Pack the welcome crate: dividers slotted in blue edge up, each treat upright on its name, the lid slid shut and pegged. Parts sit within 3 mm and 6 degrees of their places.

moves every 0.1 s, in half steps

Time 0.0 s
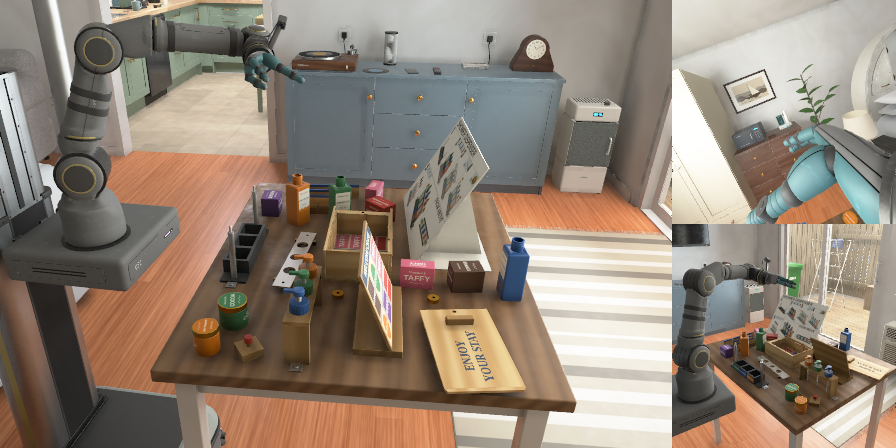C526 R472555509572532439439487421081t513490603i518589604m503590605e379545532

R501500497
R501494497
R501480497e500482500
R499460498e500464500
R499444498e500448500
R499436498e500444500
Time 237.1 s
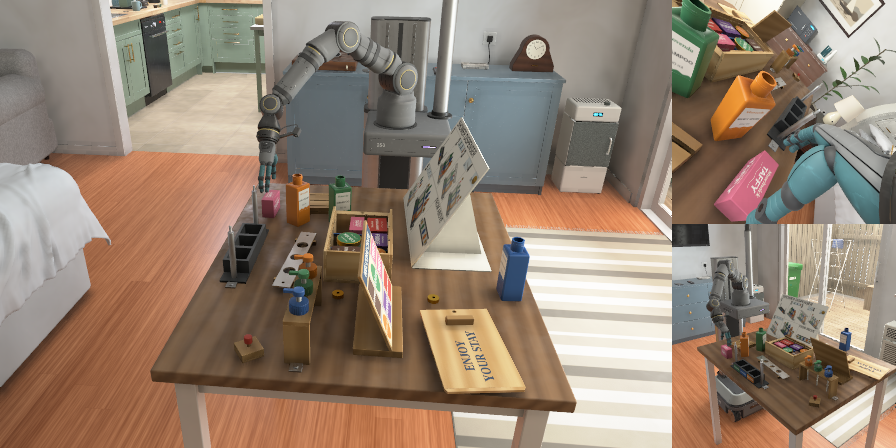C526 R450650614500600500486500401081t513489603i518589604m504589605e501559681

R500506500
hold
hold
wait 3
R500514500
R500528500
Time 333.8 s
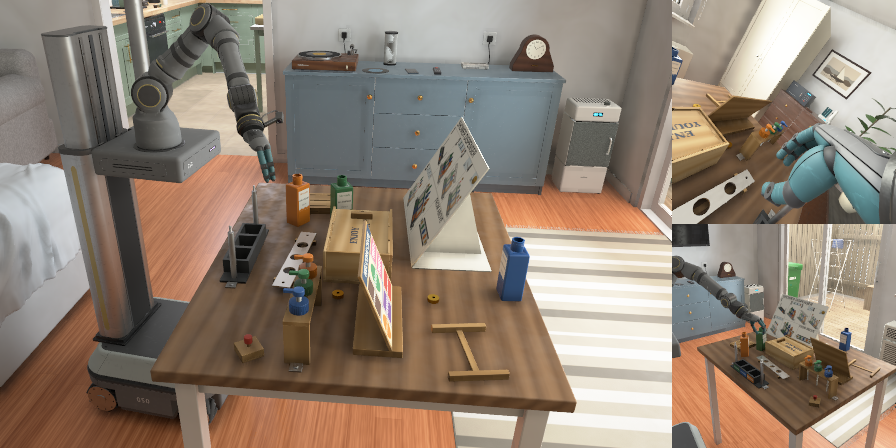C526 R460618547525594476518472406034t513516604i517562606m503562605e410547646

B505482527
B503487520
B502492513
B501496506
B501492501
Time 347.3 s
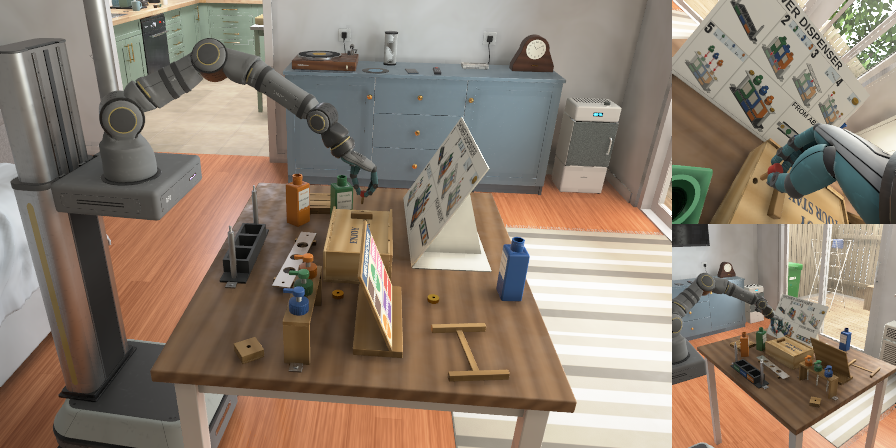C526 R516640578500600500596500474008t513528604i520549606m505548605e420563601

hold
hold
hold
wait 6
R499502498499500498500
R497506499498500494500
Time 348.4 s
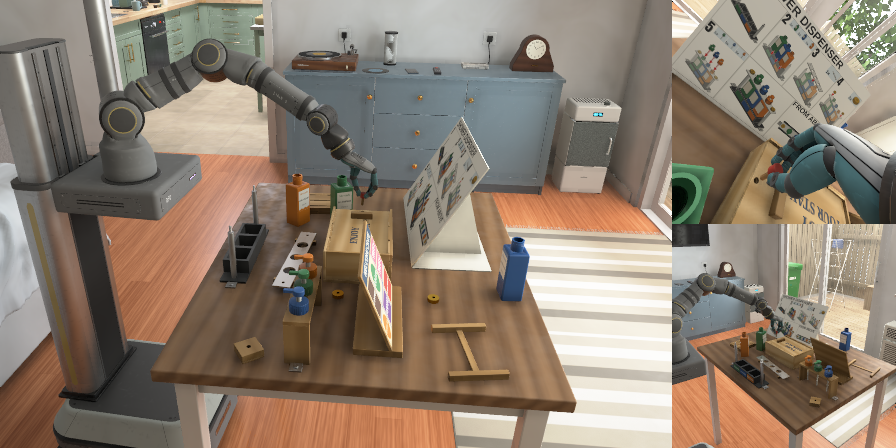C526 R516641578501600500597499474008t513528604i520549606m505548605e420563601

R497508499497500491500
R496510499498500488500
R497510499498500488500
R497510497
R499510496
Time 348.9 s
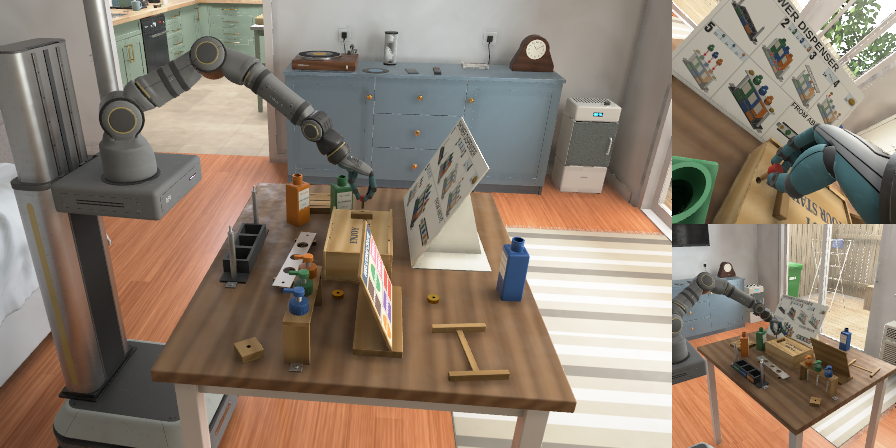C526 R515643578508600498596492474008t513528604i520549606m505548605e419561601

R499508498
R499508498
R499508498
R499508498
R499508498
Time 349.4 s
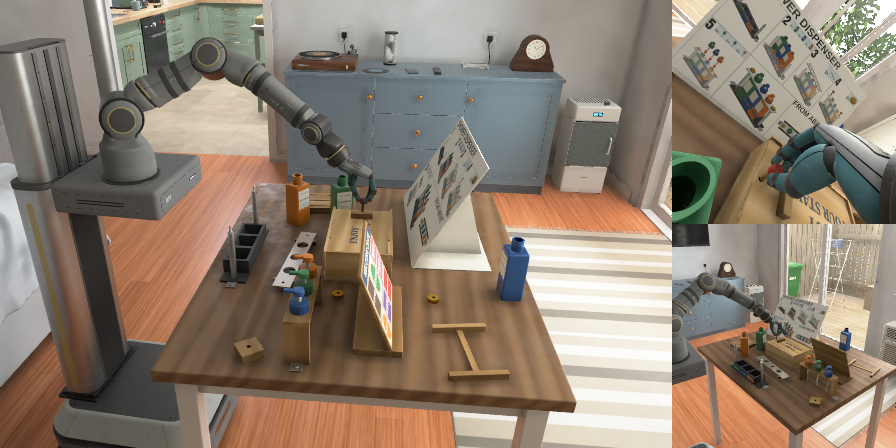C526 R515645578508600498596492474008t513528604i520549606m505548605e419562600

R500508500
R500510500
R500512500
R499512498
R499512498
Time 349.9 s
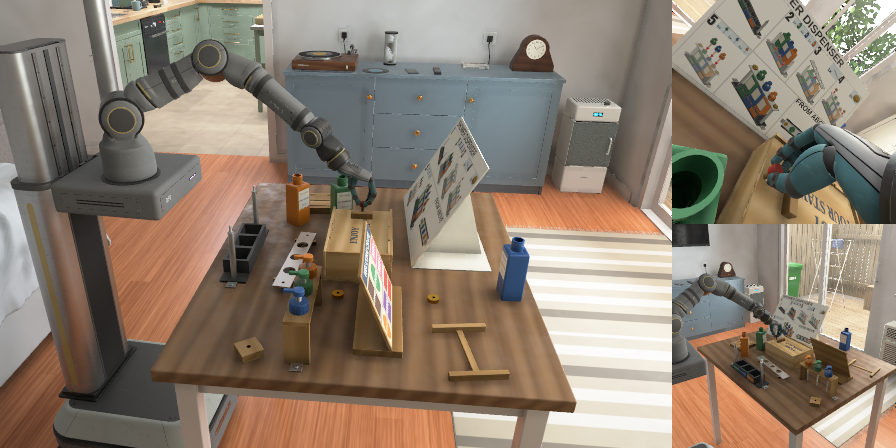C526 R515647578508600498596492474008t513528604i520549606m505548605e420563600

R499512498
R500514500
R500514500
hold
R499506498
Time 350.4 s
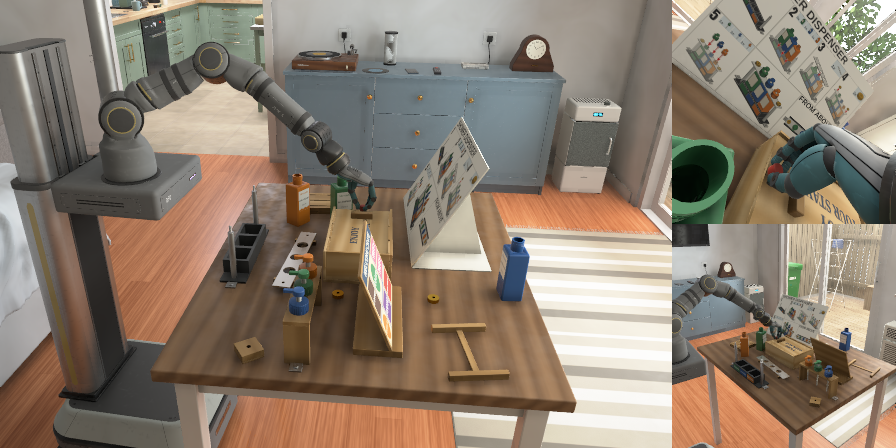C526 R515650578508600498596492474008t513528604i520549606m505548605e421564599

hold
hold
hold
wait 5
Rt501507498i499496499m500497499
Rt499500500i500499500m500499500
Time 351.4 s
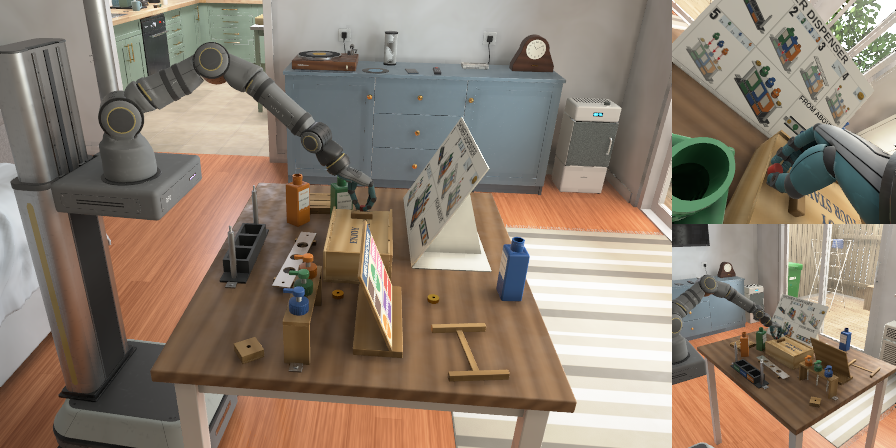C526 R515650578508600498596492474009t513528604i520549606m505548605e421564599

Rt500499500i500501500m500501500
Rt500499500i500502500m500502500
Rt500499500i500502500m500503500
Rt500498500i500503500m500503500
Rt500492500i500509500m500509500
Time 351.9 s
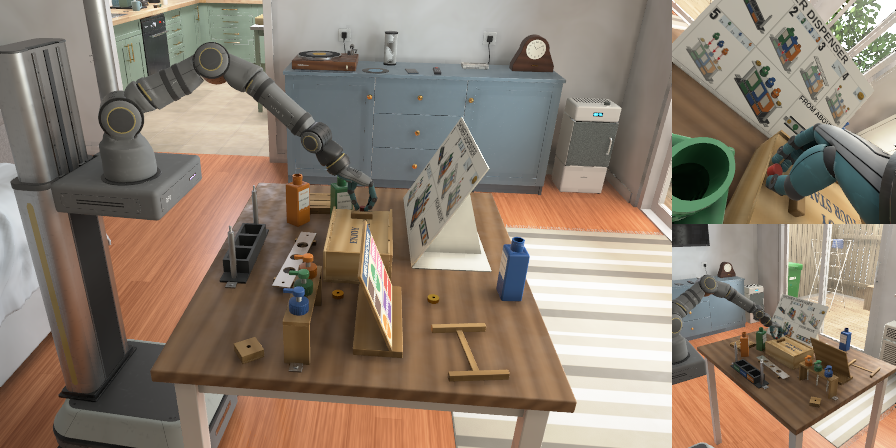C526 R515650578508600498596492474015t512525605i520553606m505552605e421564599

Ri500509499m500509500
hold
hold
hold
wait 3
R499486498
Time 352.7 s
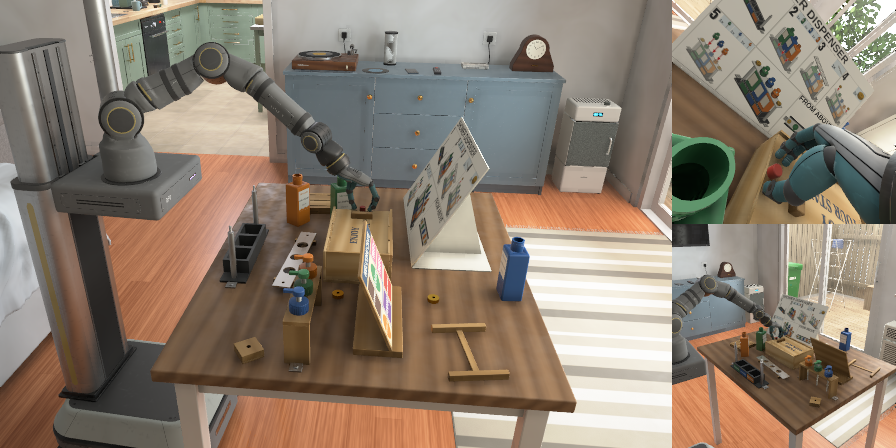C526 R515650578508600498596492474030t512518605i520561605m505560605e421564599

R499464498
R495436497499500498500
R487410498500500494500
R474396498501500485500
R460394499503500478500
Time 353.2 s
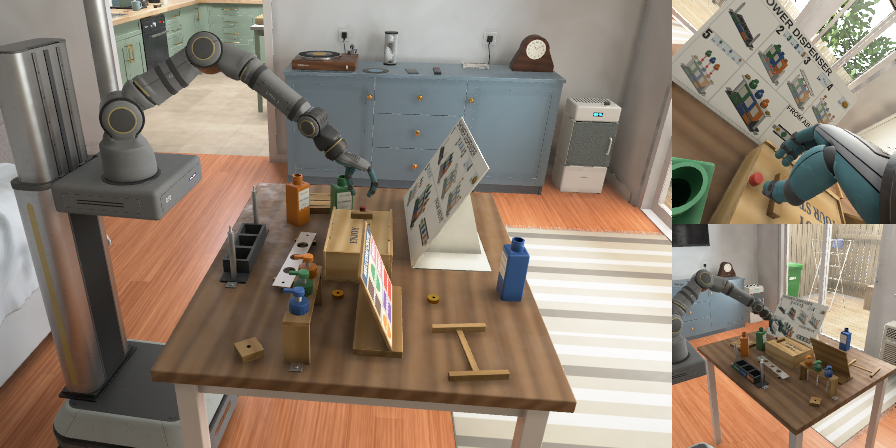C526 R514638578511599498596488474030t512518605i520561605m505560605e416556600

R451406499502498474500
R456424500501498477500
R468448498501500483500
R483472499
hold
